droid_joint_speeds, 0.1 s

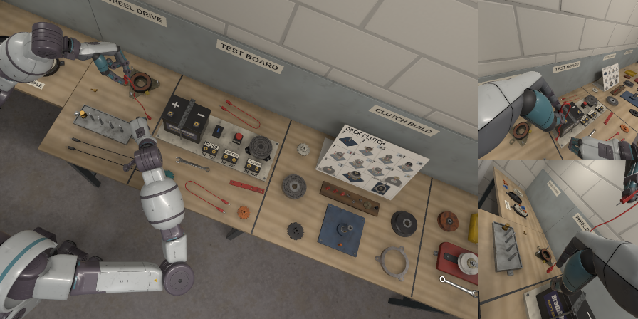R joints 73 61 -34 121 71 -57 -8, 705 -223 240, 40 7 -92, 56 77 31, 15, tips 21 33 153, 23 83 155, 9 55 91. L joints 107 15 -40 92 65 -89 63, 763 -129 496, -12 -58 -81, -98 20 0, 0, tips 23 -45 153, 25 -71 155, 9 -56 79. Torso joints 449. Base. Camera 310 -638 1585, 34 1 -94, 45 -88 15

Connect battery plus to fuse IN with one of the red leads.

[-0.01, 0.03, -0.02, -0.10, -0.03, 0.01, 0.62, 0.87, 0.000, 0.000, 0.000, 0.000, 0.000, 0.000, 0.000, -0.001, 0.011, 0.00, 0.00, 0.00, 0.00, 0.00, 0.00, 0.00, 1.00, 0.000, 0.000, 0.000, 0.000, 0.000, 0.000, 0.000, 0.000, 0.000, 0.000, 0.000, 0.000, 0.00]
